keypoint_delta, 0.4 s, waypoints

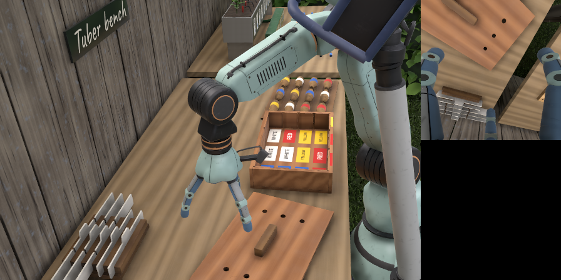R -29 624 784, 0 100 0, -40 0 -92, 142, tips 0 -82 147, 71 41 147, -71 41 147. Base. Camera 846, -4 50 86, 100 9 0

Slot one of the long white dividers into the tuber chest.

R499500500 B505533498
